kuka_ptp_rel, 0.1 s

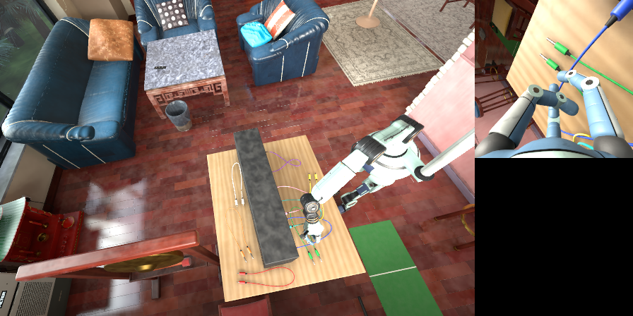R joints -19 59 59 -137 -53 -98, 612 363 62, -1 60 -80, 2 -80 -60, 23, tips 0 28 102, 13 7 147, -13 8 147. Torso joints 304. Base. Camera 942 456 1254, -6 -51 -86, -96 27 -9

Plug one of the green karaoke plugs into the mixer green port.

PTP_REL {A1 -0.02, A2 0.40, A3 -0.31, A4 0.03, A5 -0.05, A6 -0.12}
GRIP(22.8)
